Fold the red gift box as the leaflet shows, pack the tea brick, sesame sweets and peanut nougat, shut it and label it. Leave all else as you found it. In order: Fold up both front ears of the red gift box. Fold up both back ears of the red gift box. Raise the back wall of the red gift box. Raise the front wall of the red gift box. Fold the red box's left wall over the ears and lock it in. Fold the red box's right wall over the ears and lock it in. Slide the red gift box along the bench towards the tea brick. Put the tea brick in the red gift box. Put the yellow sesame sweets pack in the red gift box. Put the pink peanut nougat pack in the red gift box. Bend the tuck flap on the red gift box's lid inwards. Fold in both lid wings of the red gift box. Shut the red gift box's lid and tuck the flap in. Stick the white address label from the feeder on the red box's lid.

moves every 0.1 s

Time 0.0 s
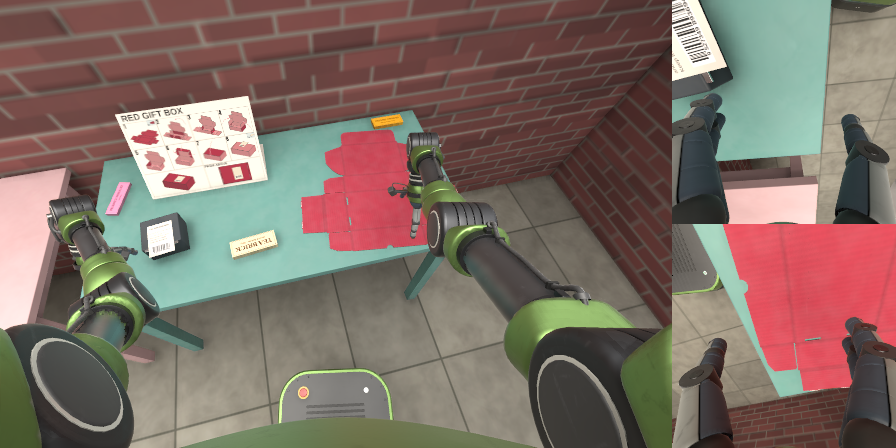C560 R557708383500600500497500600126t500425646i512574647m488574647e555622319 L347708331500600500503500400126t500575645i512426647m488426647e403634287

R501499498 L501499499
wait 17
R501499499502502500500t500501500i500499500m500499500 L502498502502499501500t500499500i500501500m500501500
R501502505508510500500t500509500i500491500m500491500 L507494519511492507500t500491500i500509500m500509500
R501505510515519500500t500512500i500488500m500488500 L513490536521483513500t500488500i500512500m500512500
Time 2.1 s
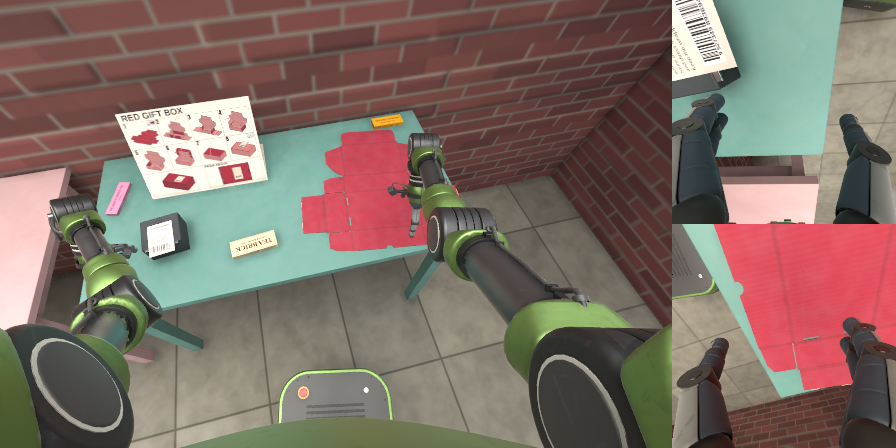C560 R558709384501600505503495600122t500430646i512568647m488568647e555624317 L348708335496600507508507401122t500570646i512431647m488431647e405635286

R501504506516525500500t500511500i500489500m500489500 L523486543525476514500t500489500i500511500m500511500
R501502497513528501500t500510499i500490499m500490499 L532484539525473510500t500489500i500511500m500511500
R500499488509528502500t500511500i500489500m500489500 L539485531523472505500t500489500i500511500m500511500
R499498482507528504500t500511500i500489500m500489500 L544486523521471501500t500489500i500511500m500511500
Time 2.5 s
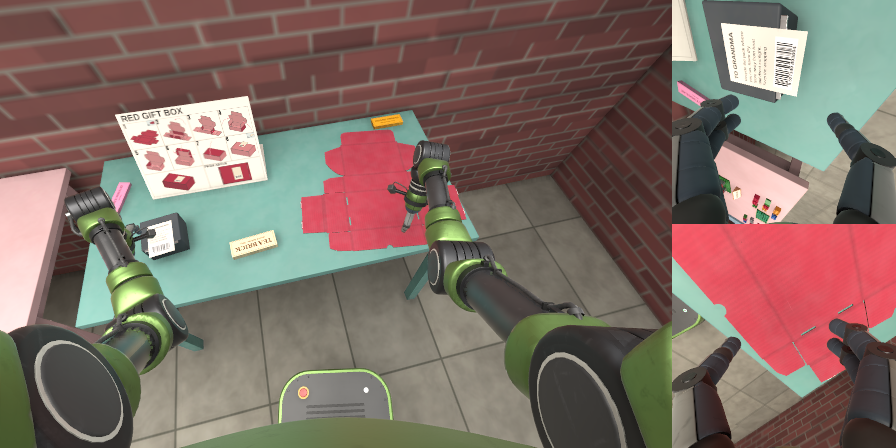C560 R557709384504598519535481592094t500444646i512555647m488555647e556635306 L358703349478593530536537414094t500556646i512445647m488445647e415643280

R497496478505528505500t500512500i500488500m500488500 L548488516518471497500t500489500i500511500m500511500
R496495474503527505500t500511498i500489497m500489497 L550490510515471493500t500489498i500511497m500511497
R495494471501527506500t500511494i500489493m500489493 L553492505512472490500t500489494i500511493m500511493
R494494468499526507500t500512488i500488487m500488487 L556493501510473488500t500488489i500512488m500512488
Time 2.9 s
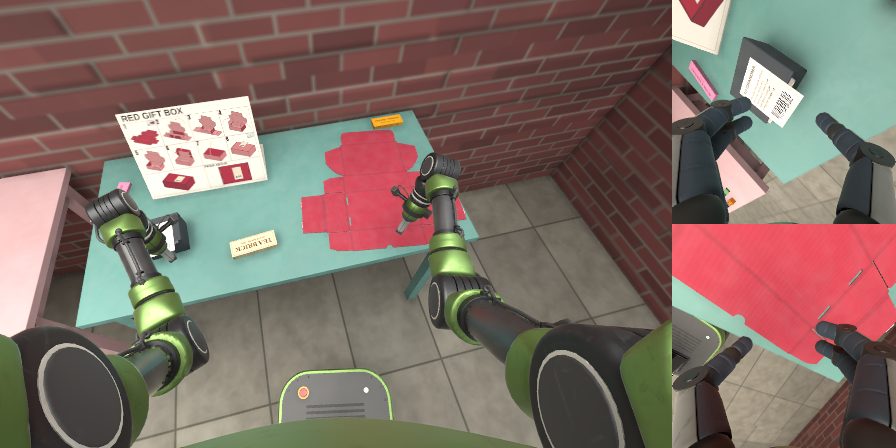C560 R556708375505598521564481574066t500458642i512540643m488540643e557643292 L375699354473589537565546440066t500543643i512459643m488459643e425649272

R493492465497526508500t500512485i500488486m500488486 L558495495507473486500t500487485i500512486m500512486
R491491463496525508500t500511489i500489490m500489490 L561496490505474483500t500489489i500511490m500511490
R489489462495524508500t500511494i500490495m500490495 L563497485501474481500t500489494i500511495m500511495
R488488461495524509500t500501500i500501500m500501500 L565497481498475480500t500500499i500499500m500499500
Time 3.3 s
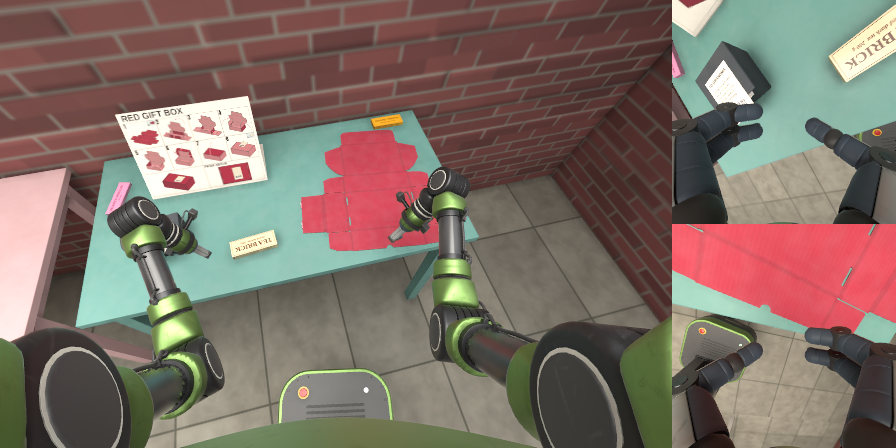C560 R552705364502599516583489555041t500470630i512528631m488528631e556649279 L394698351477591535586535463041t500530630i512471631m488471631e432652263

R486486459494523510500t500510496i500493498m500493498 L567497477495477478500t500490495i500507497m500507497
R485485458492522511500t500502499i500499500m500499500 L568496473493478477500t500497499i500502499m500502499
R483482457491521512500t500510495i500492497m500492497 L569494469490479476500t500489496i500508497m500508497
R482480455490520512500t500500501i500498500m500498500 L571491465487481476500t500499502i500502501m500502501
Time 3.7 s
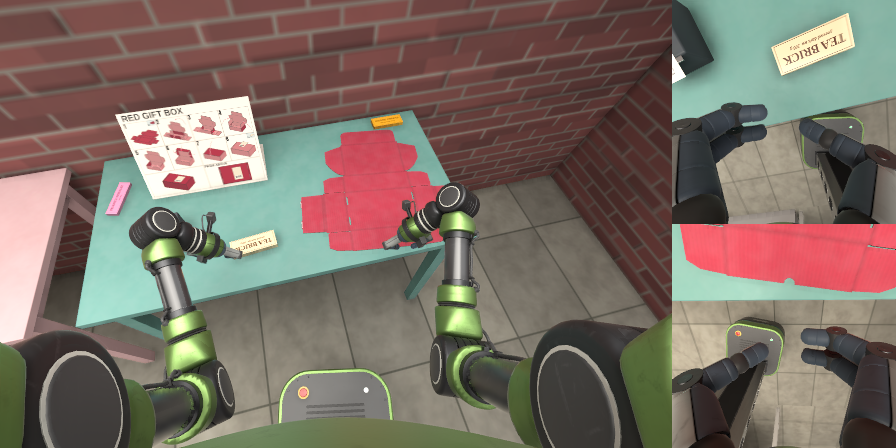C559 R546699348491599508596506527029t500478627i512523629m488523629e555653266 L421697341497598521599505491028t500522628i512477629m488477629e439654254

R480478454489519512500t500504499i500497499m500497499 L571487460484483475500t500496499i500503500m500503500
R480477455489518512500t500497502i500501501m500501501 L567485459483485476500t500503502i500499501m500499501
R485483468492512509500t500498502 L546488470487490482500
L523494484i500499501m500499501
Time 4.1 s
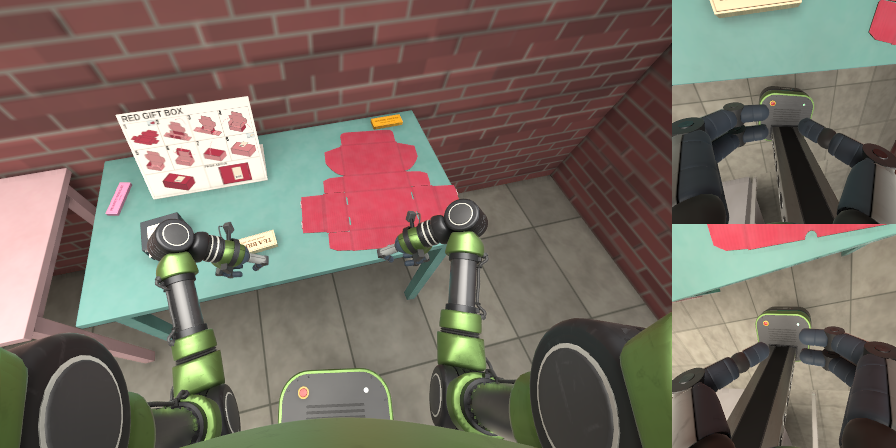C559 R540693336480598500598520508029t500477629i512523630m488523630e554654253 L441692329518598506598482507028t500523629i512477630m488477630e443654245

R498497495t500499501i500500501m500500501
hold
hold
hold
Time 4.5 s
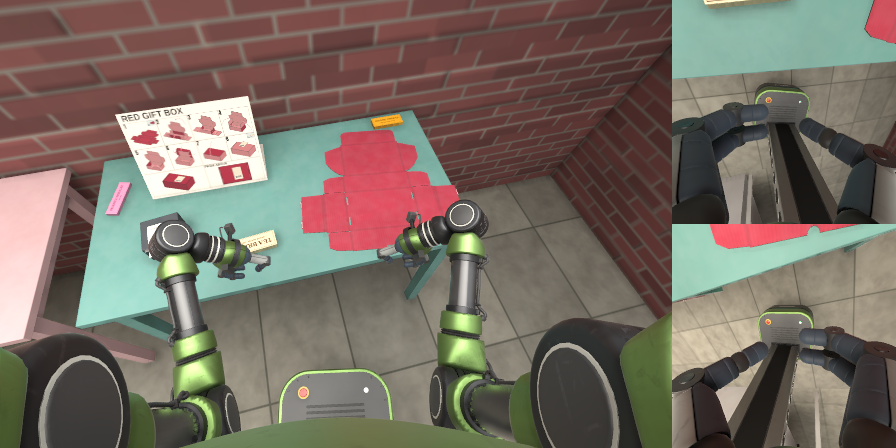C559 R539692334479598499597521507030t500476630i512523631m488523631e554654252 L443692328521598504597479509030t500524629i512477631m488477631e443654244

L500499498
L500499497
R501499497 L500499497
L500499498
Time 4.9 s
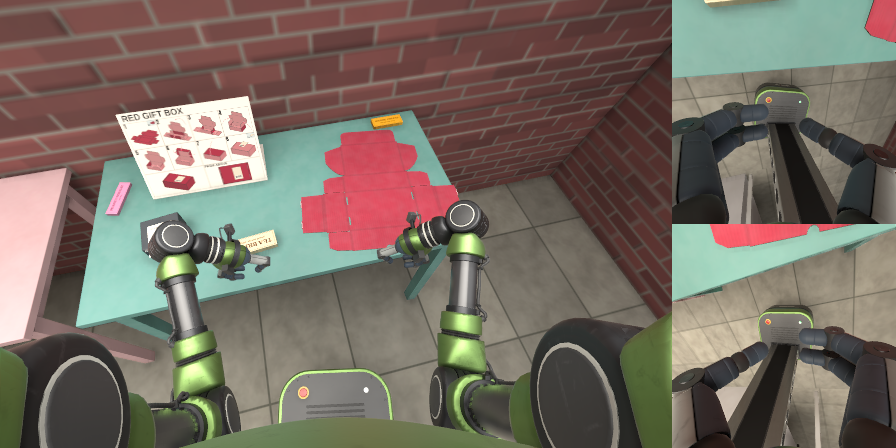C559 R540692334479598499597521507030t500476630i512523631m488523631e553654252 L443692328521598504597479508030t500524629i512477631m488477631e443654244

hold
hold
hold
B503496500
B510487501
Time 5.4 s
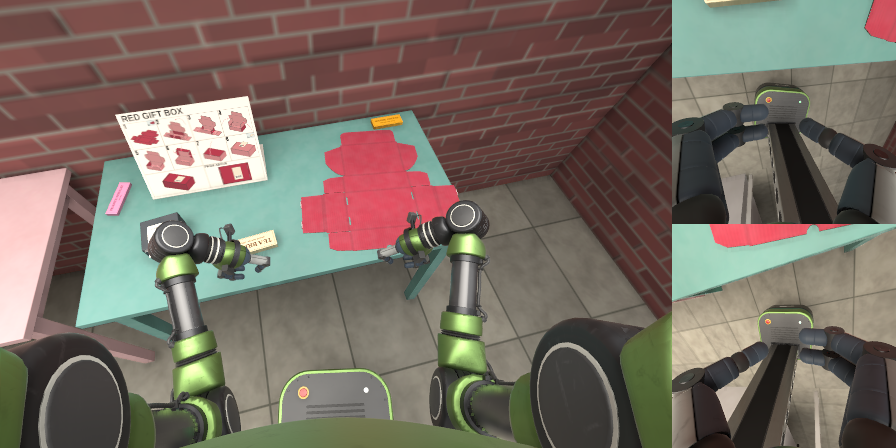C559 R540692334479598499597521507030t500476630i512523631m488523631e554654252 L443692328521598504597479508030t500524629i512477631m488477631e443654244

R501500500 B518477501
B524469501
L505500503499500501500 B530461502
B535455503
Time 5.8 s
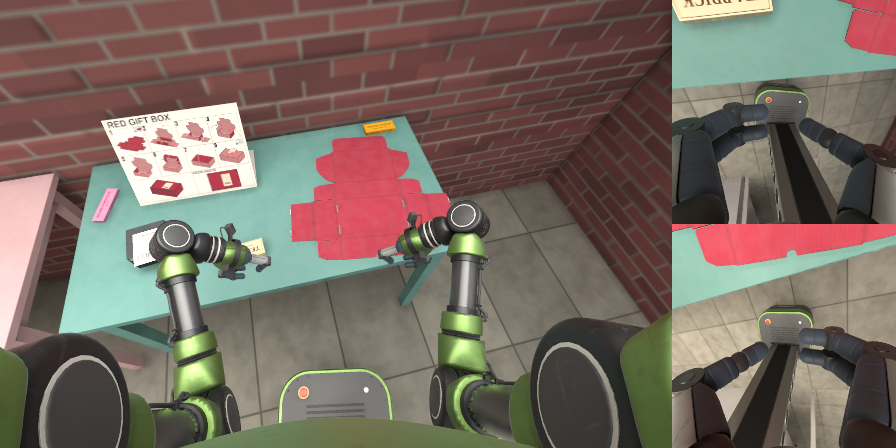C559 R541692335479598499598521507030t500476630i512523631m488523631e555654253 L444692328521598504597479508030t500524629i512477631m488477631e444654245

B538451503
B539450502
B539450502
B537451502
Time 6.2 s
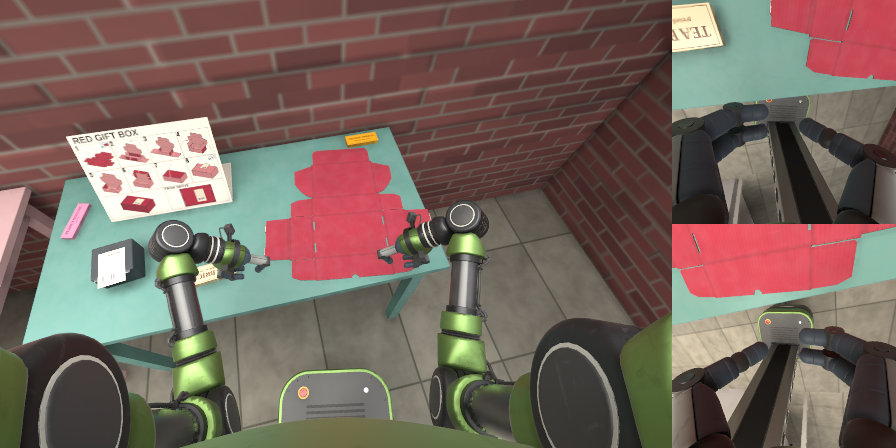C559 R539692334479598499597521507030t500476630i512523631m488523631e553654252 L442692328520598504597479509030t500524629i512477631m488477631e443654244

B535454502
L500499498 B531460502
B526467502
B519475501
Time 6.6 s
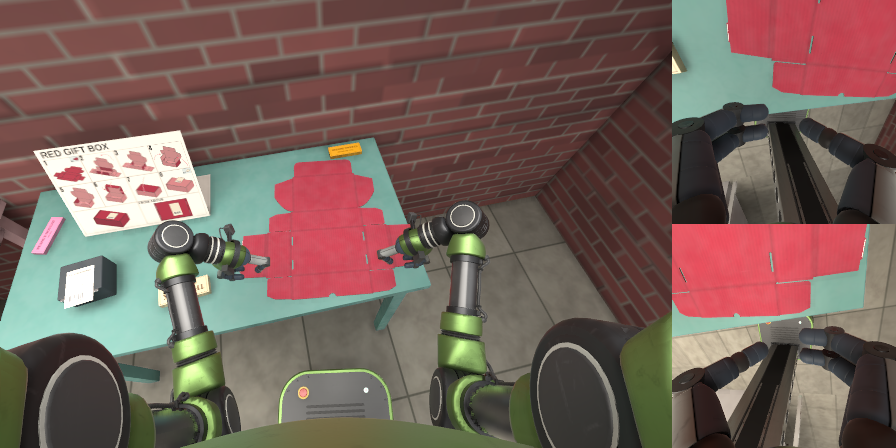C560 R539692334478598499597522507030t500476630i512523631m488523631e552654251 L442692327520598504598480509030t500524629i512477631m488477631e441654242

B512484501
hold
hold
hold
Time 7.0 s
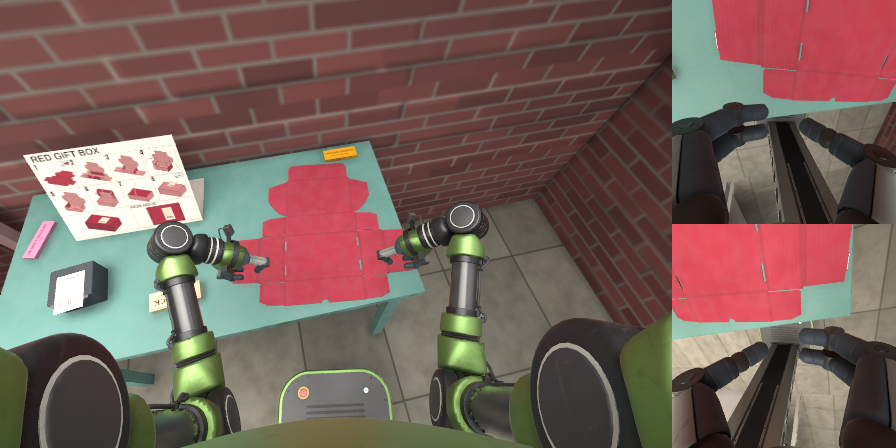C560 R539692333479598499597521507030t500476630i512523631m488523631e552654250 L442692327520598504597480509030t500524629i512477631m488477631e441654242

hold
hold
hold
hold
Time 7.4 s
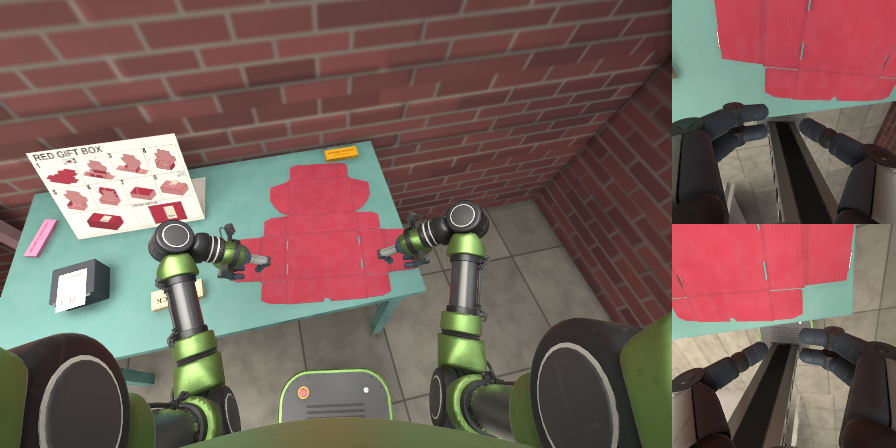C559 R540692334479598499598521507030t500476630i512523631m488523631e554654252 L443692328521598504597479509030t500524629i512477631m488477631e443654244

hold
hold
hold
hold
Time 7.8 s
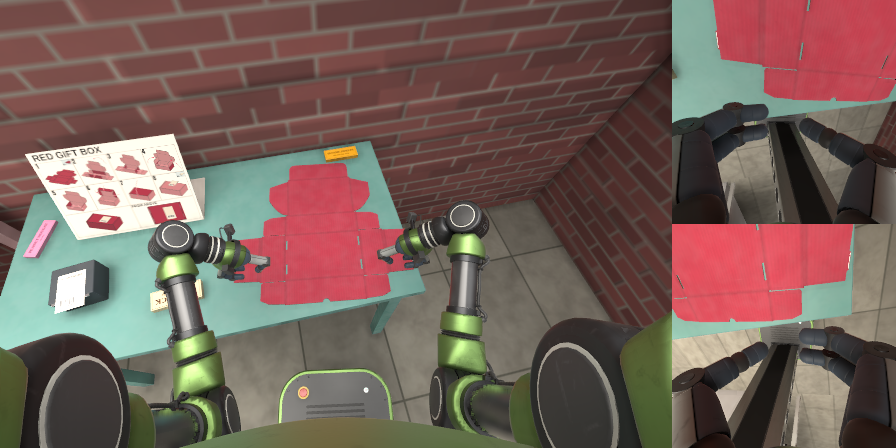C559 R540692334479598499597521507030t500476630i512523631m488523631e554654252 L443692328520598504597479509030t500524629i512477631m488477631e443654244

hold
hold
R500501499 L500501499
R500506499e500507500 L500506499e500507500
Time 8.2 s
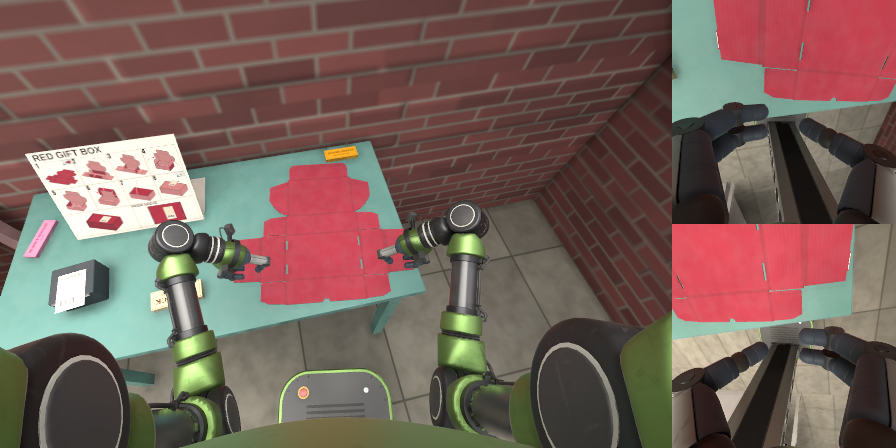C559 R540692334479598499597521507030t500476630i512523631m488523631e553654252 L443692328520598504597479509030t500524629i512477631m488477631e443654244

R500513498e500514500 L500513498e500514500
R500522499e500522500 L500522499e500522500
R500528499e500525500 L500528499e500525500
R500531499e500526500 L500531499e500526500
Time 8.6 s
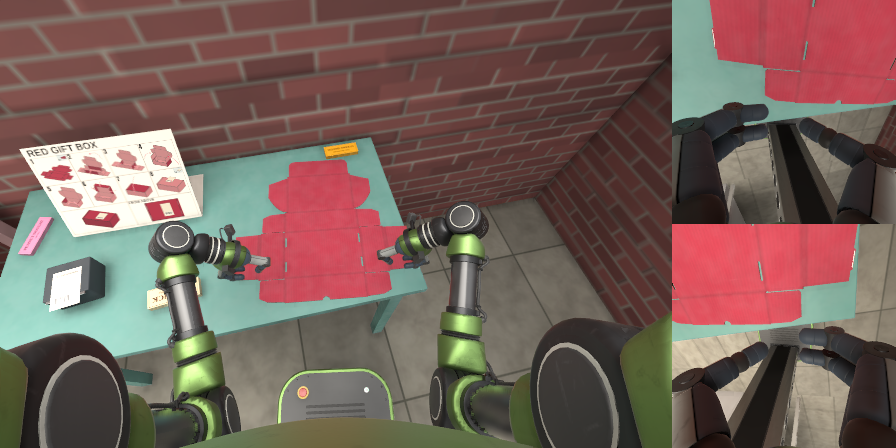C559 R540693334479598499597521507030t500476630i512523631m488523631e553656252 L443693328520598504597479509030t500524629i512477631m488477631e443656244

R500529499e500526500 L500529499e500526500
R500526499e500526500 L500526499e500526500
R500524499e500526501 L500525499e500526500
R500524499e500526501 L500524499e500526501
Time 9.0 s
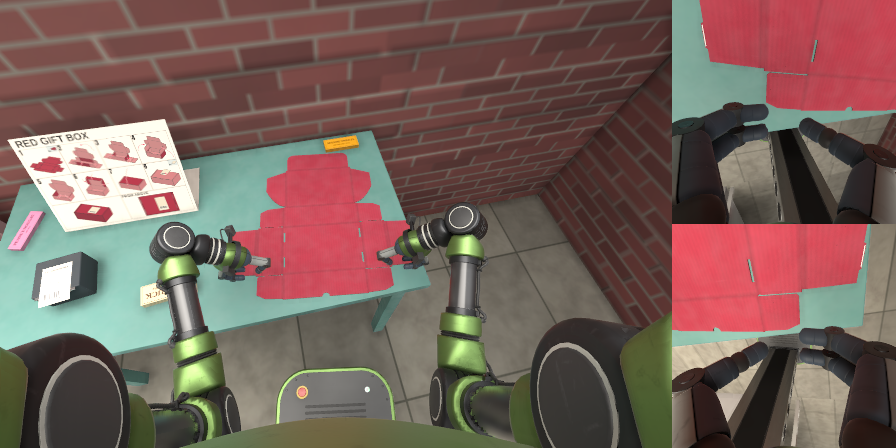C559 R540694334479598499597521507030t500476630i512523631m488523631e553654252 L443694328520598504597479509030t500524629i512477631m488477631e443654243

R500525499e500526501 L500525499e500526500
R500526499e500526501 L500525499e500526500
R500526499e500526500 L501526499e500526500
R500525499e500526501 L501525499e500526500
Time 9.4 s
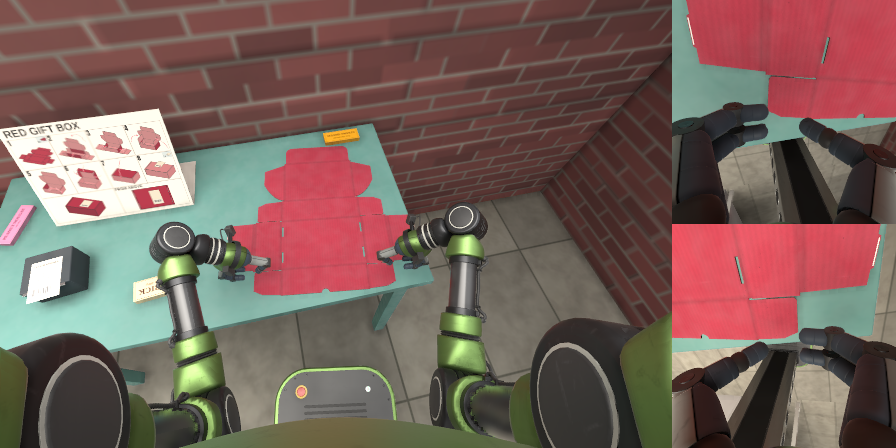C559 R539694334479598499597521507030t500476630i512523631m488523631e553654252 L443694328520598504597479509030t500524629i512477631m488477631e443654243

R500522499e500526501 L500523499e500526501
R500517499e500525502 L500517499e499525502
R501510499e500517502 L500510499e499517502
hold
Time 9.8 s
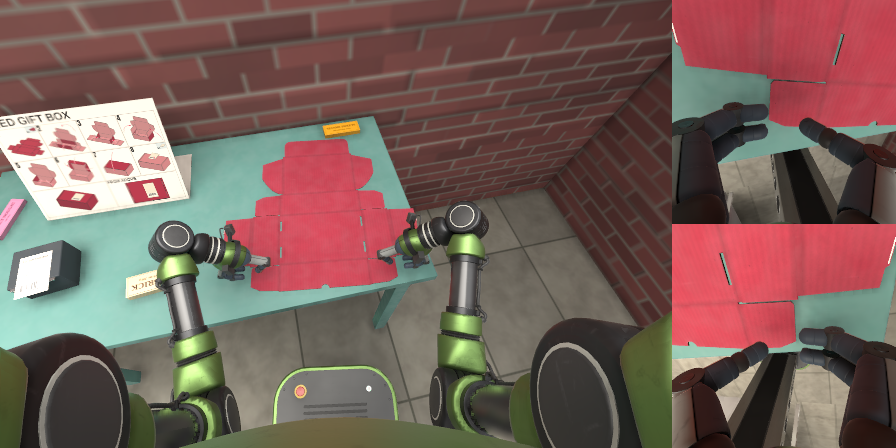C559 R540692334479598499597521507030t500476630i512523631m488523631e553654252 L443692328521598504597479509030t500524629i512477631m488477631e443654244

hold
R500500499
hold
hold
R499511502 L500511501499501500500
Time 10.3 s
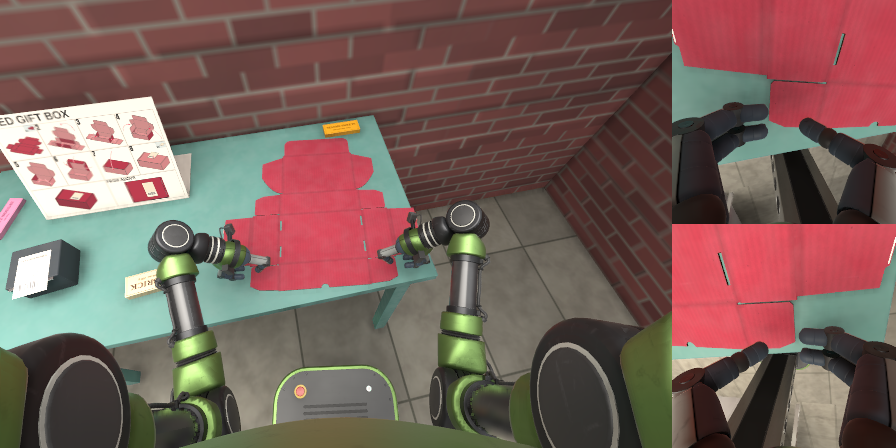C559 R540692334479598499597521507030t500476630i512523631m488523631e553654252 L443692328520598504597479509030t500524629i512477631m488477631e443654244

R499521504 L500521502
R499527504 L500526502498501500500
R499525502500499500500 L500524501499501500500
R499520501 L500520500
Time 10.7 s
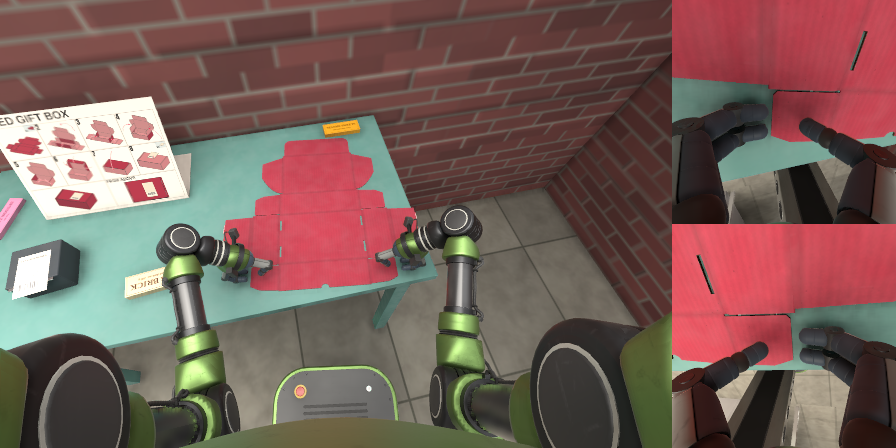C559 R539701335479598498597521507030t500476630i512523631m488523631e554654252 L443700328521598502598479508030t500524629i512477631m488477631e443654245

R499516499 L500516499
R500510499 L501510498
hold
Ri500502502m500502502
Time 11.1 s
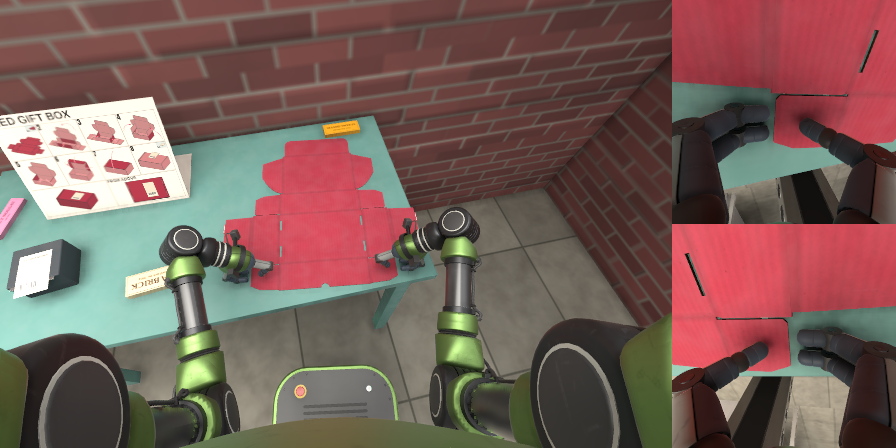C559 R540702337480598499598520508028t500476630i512521628m488521628e554654254 L442702330520598502598480507028t500524629i512478629m488478629e442654246

Ri500503503m500503503 L502507499m500498503
Ri500504504m500504504 Li500498503
Li500497504m500497504
R497504498i500505505m500505505 L504504499
R496502498 L506501499m500496505
R494501498i500506505m500506505 L508501499i500496504
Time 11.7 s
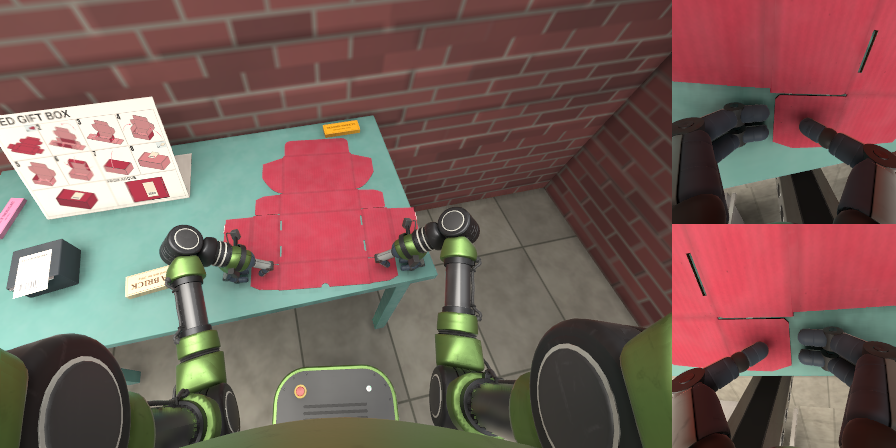C559 R539702337480598499598520508029t500476630i512522630m488522630e554654254 L443702329519598502598481507029t500524629i512477630m488477630e443654246

R493501498 L509501499m500497504
R492502498m500504504 L509502499i500498503
R492503498m500502503 L508502499i500499502
R494501498499500503500i500501502m500501502 L505500499500500497500m500499502
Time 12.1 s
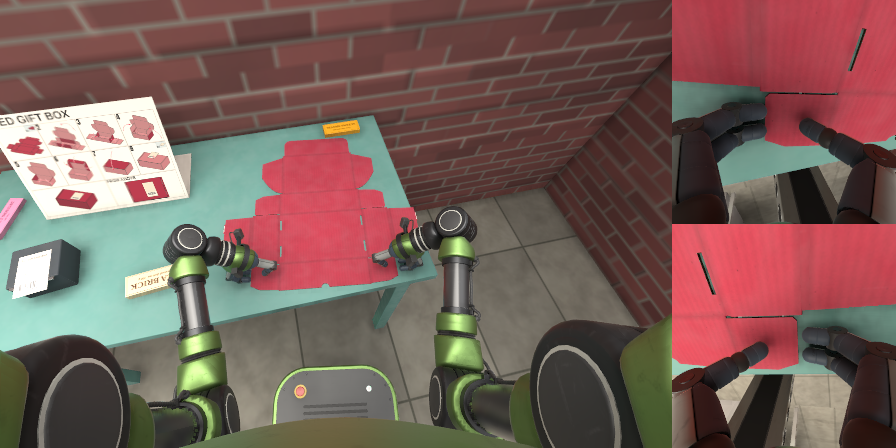C559 R537701336480598499598520508033t500476630i512526632m488526632e553654253 L445701329519598502598481507032t500524629i512475632m488475632e443654245

R496498498499500504500i500500501m500500502 L503498499500500495500i500501501m500500501
R498494498499500506500i500499501m500499501 L502494499500500493500i500501500m500501501
R498490498499500508500i500498500m500498500 L502490499500500492500i500502500m500501500
R498486498499500510500i500497499m500497499 L503485499501500491500i500502499m500502499
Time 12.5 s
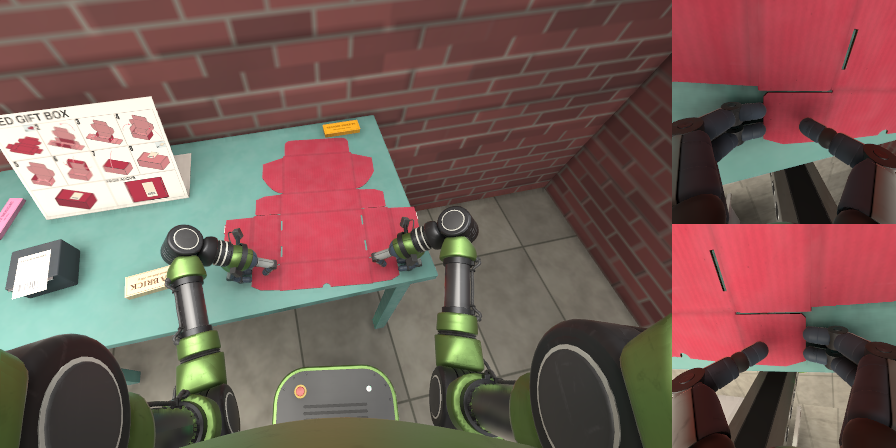C559 R536699335475597498596525508035t500476630i512527634m488527634e554654253 L446699329526597502596474508033t500524629i512474633m488474633e443654245

R497484498499500511500i500496498m500496498 L504483499501500490500i500503498m500503498
R495483498499500511500i500494497m500494497 L505482499501500489500i500505497m500505497
R493482499499500511500i500493497m500493497 L507482499501501488500i500506497m500506497
R489481499499500512500i500492497m500492497 L511482500501501488500i500507497m500507497
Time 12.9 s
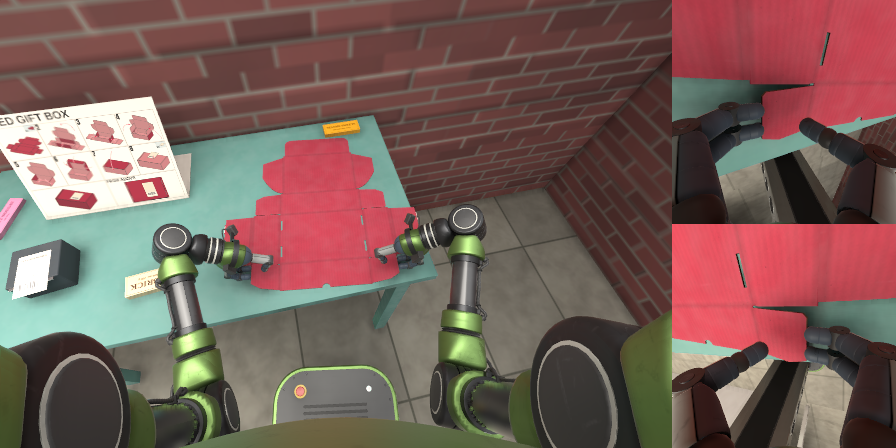C559 R535694335465593497593536507036t500476630i512528633m488528633e554654254 L447694329535594503593465507034t500524629i512473632m488472632e442654246

R485481498499500512500i500491497m500491497 L515482500501500488500i500508497m500508497
R480482498499500513500i500491497m500491497 L519482500501500488500i500508498
R476484497499500513500i500492498m500492498 L523484501501500487500i500507499m500507499
R473487497499500512500m500494500 L526487501500501488500m500504501
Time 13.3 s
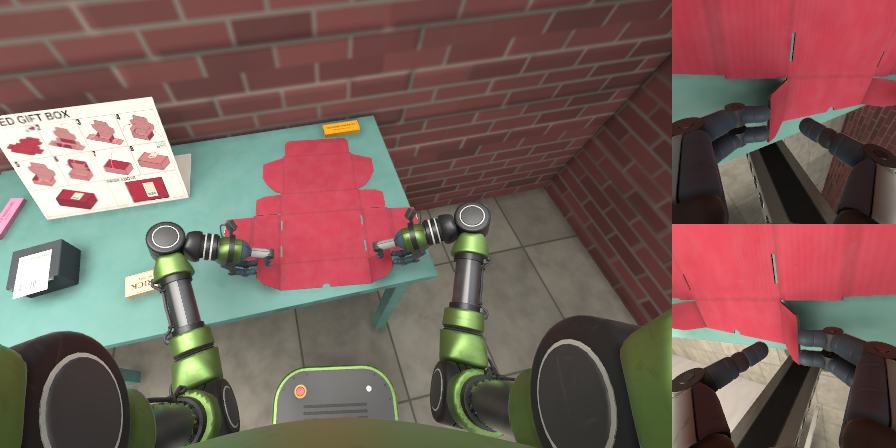C559 R530686336451587496587549506027t500476630i512519627m488520627e554654255 L452686330549587504587451506026t500524629i512480627m488480627e442654247

R471490497499500511500i500499502m500498502 L529490501500500489500i500501502m500501503
R469494497499500510500i500502504m500502504 L531494501500500490500i500498504m500498504
R468497497499500509500i500505505m500504505 L532497501501500490500i500496505m500496505
R468502497499500508500i500507506m500507506 L532503501501500491500i500494505m500493505
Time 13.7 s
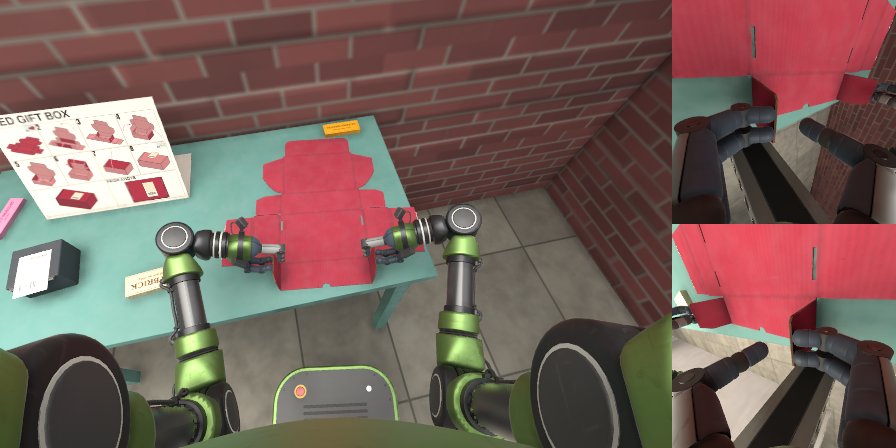C559 R522683335442581496581558506024t500476630i512516628m488516628e554654253 L461683330558582504581442506023t500524629i512484628m488484628e442655245

R468504496500500507500i500505502m500506504 L532505501501500493500i500495502m500494503
R470509496500500505500i500503500m500505502 L531509501i500496501m500497500
R471514495i500502499m500504501 L529514500i500497500
R475519496m500503500 L526519500
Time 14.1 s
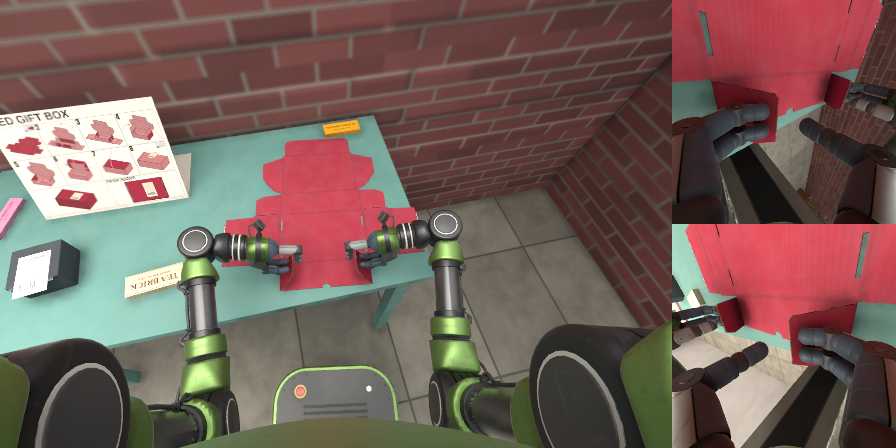C559 R509686333436577495577564505030t500476630i512522631m488523632e553654251 L473686331563577505577436506029t500524629i512477631m488477631e443654243

R479523497 L522523500500500499500
R484524498m500501499 L516524501
R489523499m500500499 L511523500
R493517499 L507517500i500500499
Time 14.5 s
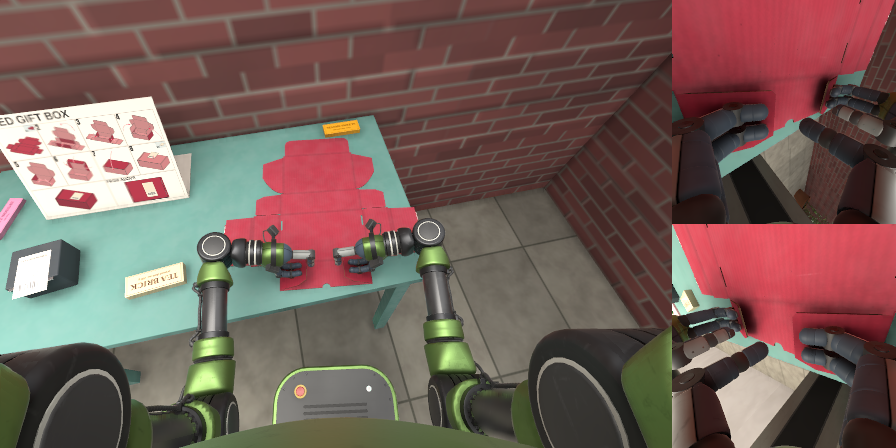C559 R503693333436577495577564505031t500476630i512523631m488525632e553654251 L479693331564577504576436506030t500524629i512476631m488477631e443654243

Rm500499499
R502498499 L498498499
R507488500 L493488498i500499501
R515480501500500500500m500501501 L485480498500500501500
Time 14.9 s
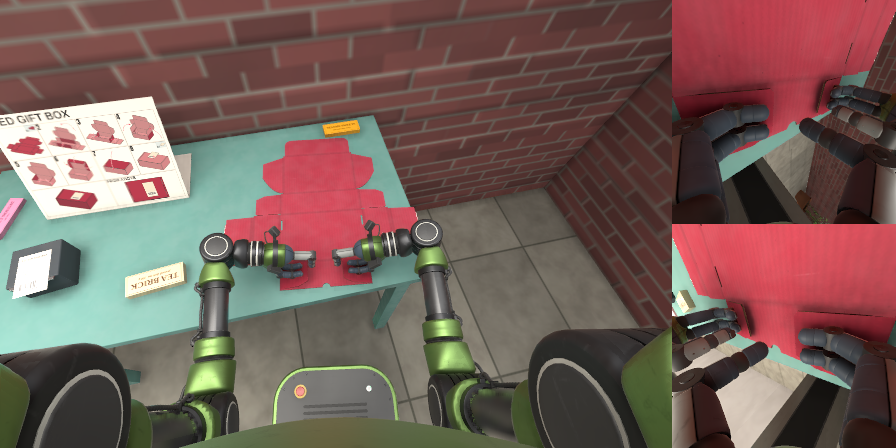C559 R503694333437577495577563505030t500476630i512522630m488523630e553654251 L479694331563577505577436506029t500524629i512477630m488478630e443654243

R521475501501500498500i500501501 L479475497500500503500m500498500
R526478500501500495500 L474478496500500505500
R528483500501500494500 L472483496499500505500m500499500
R528489502500500493500m500499500 L472489497499500506500
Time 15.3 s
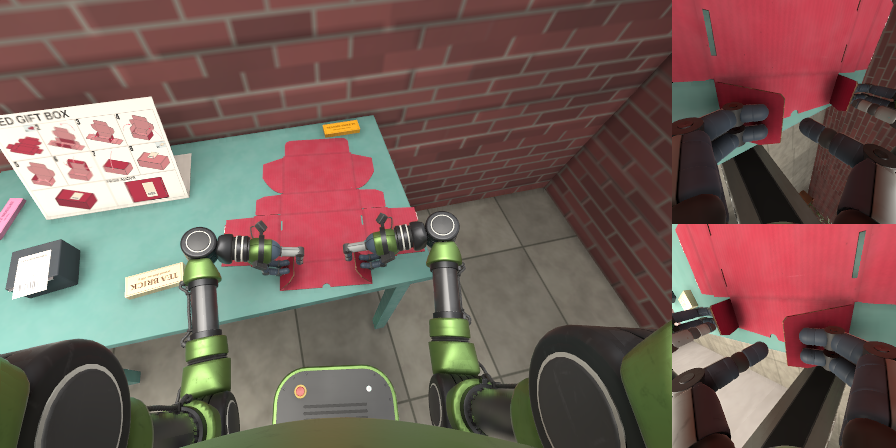C559 R510687333439579496579561506031t500476630i512523631m488524631e553654251 L472687330560580505579439506030t500524629i512477630m488477631e443654243

R528493505500500493500 L472493501499500508500
R528494519500500492500 L470494514499500509500
R528494534501500491500 L467494530499500509500
R527496547501499490500i500500499 L466495542500500509500
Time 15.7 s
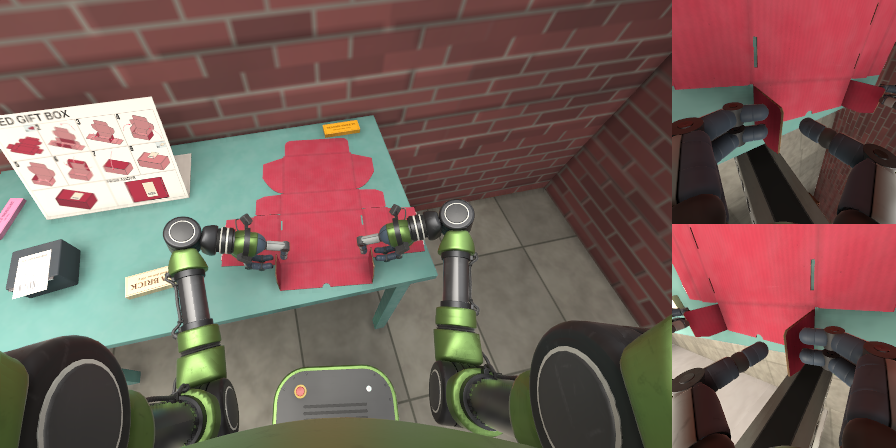C559 R522684339448585496585552506030t500476630i512523631m488523630e554654257 L460684335552585504585448507030t500524629i512477630m488477631e441654250

R524498552501500490500 L467498548500500510500
R520503554501500490500 L471503550499500511500
R515508554501500490500 L476507551499500511500
R512512555501500489500 L480511552499500511500
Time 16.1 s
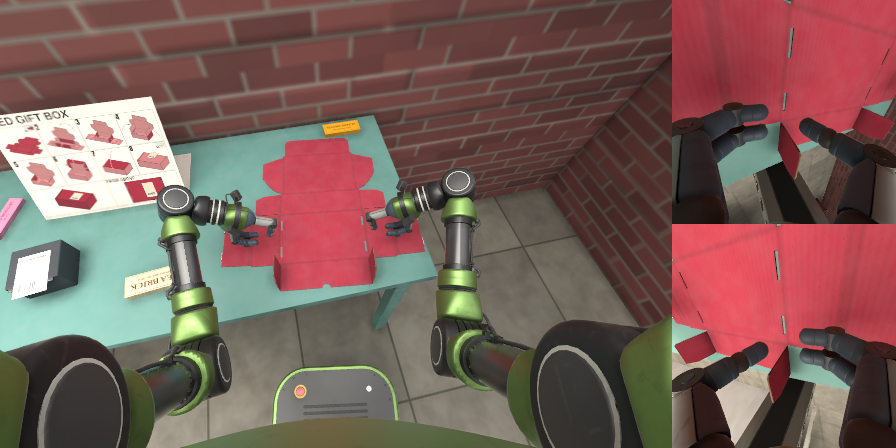C560 R529685357458591496590542507030t500476630i512523630m488523630e557650275 L450685352541591503591458507030t500524629i512477630m488477631e436651267

R510514556501500489500 L482514553500500510500
R508515556502500489500 L483515554500500510500
R508515556502500489500 L483516555500500511500
R508515556502500489500 L483515554500500511500
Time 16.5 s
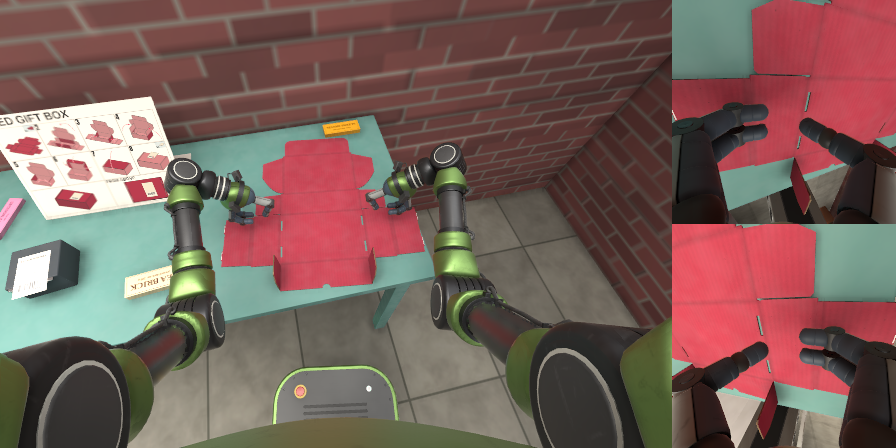C560 R533691377470595497595530507030t500476630i512523630m488523630e558642294 L443691371530595501595470507030t500524629i512477630m488477631e432645285

R508514553502500490500 L485514551500500511500
R505510536502500493500 L490509535
L495504517
hold
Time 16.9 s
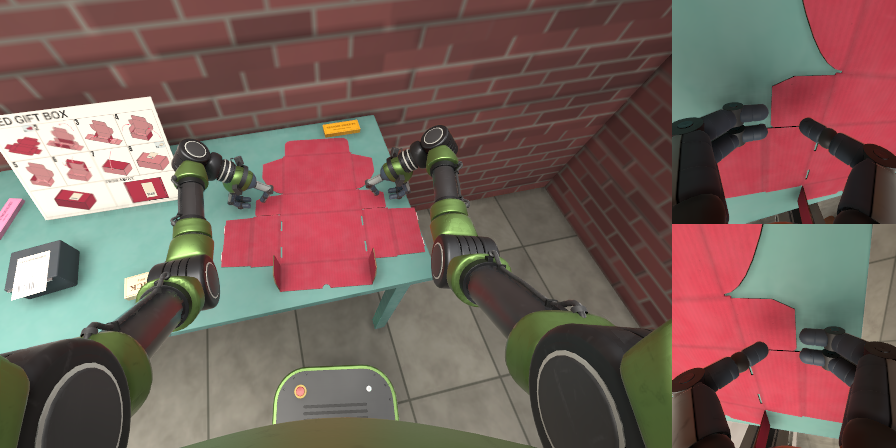C560 R535695391479598498597521508030t500476630i512523630m488523630e558633307 L439695384521598501597479507030t500524629i512477630m488477631e430636298

hold
hold
R500510500 L502510499
R500519501 L504519499
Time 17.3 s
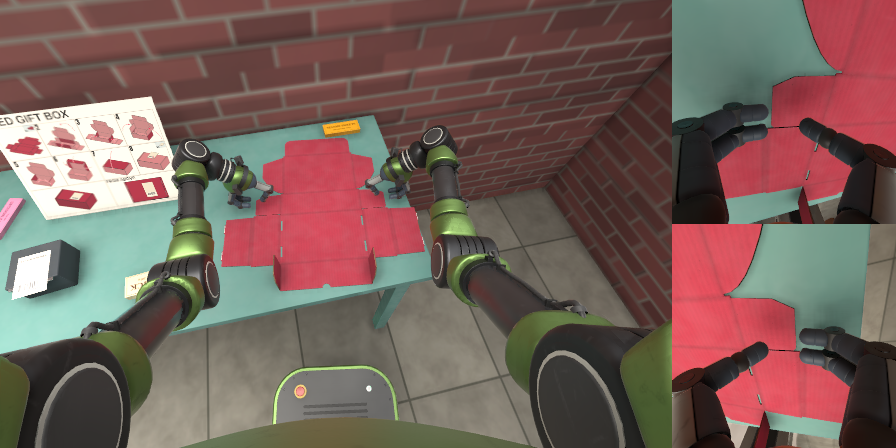C560 R535696392479598499597521508030t500476630i512523630m488523630e558633308 L439696385521598501597479507030t500524629i512477630m488477631e430636299

R500522500 L504522499
R499516499 L504517499
R497508498 L505508499
R494502498i500500501 L506502499
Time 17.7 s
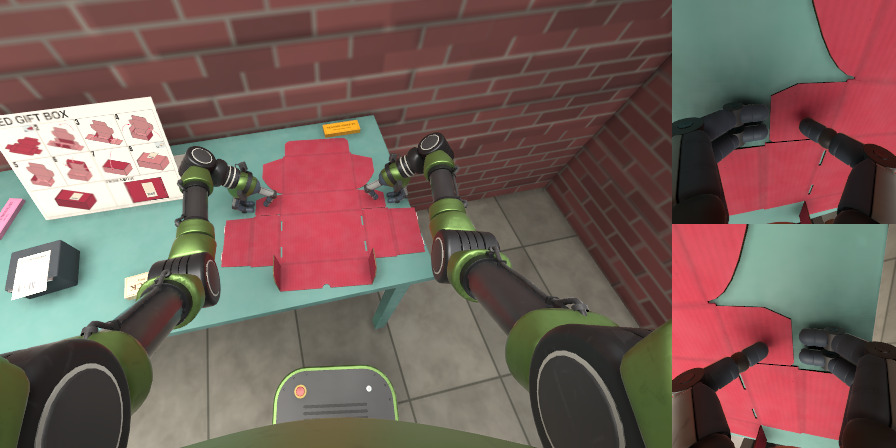C560 R535702392479598499597521508030t500476630i512523630m488522630e558631310 L440702385521598502598479507030t500524629i512477630m488477630e430636299

R492502498m500501501 L508501499
R493501498 L507501499i500500501m500500501
R495499498499500502500 L505498499500499499500
R496496498499500504500 L503496499500500497500m500501501
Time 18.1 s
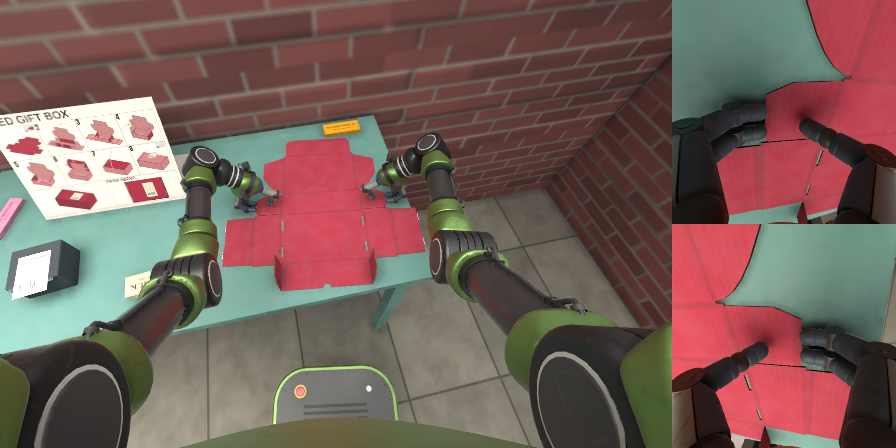C559 R533701392479598499598521508031t500476630i512524630m488524630e557631310 L442701385521598502598479507031t500524629i512476631m488476631e431636299

R497492498499500506500i500499501m500500501 L503492499500500494500
R497488498499500507500 L502488499501500492500i500503500m500503500
R497484498499500509500m500498500 L503484499501500491500i500504499m500504499
R496482498499500510500i500496499m500496499 L504482498501500490500
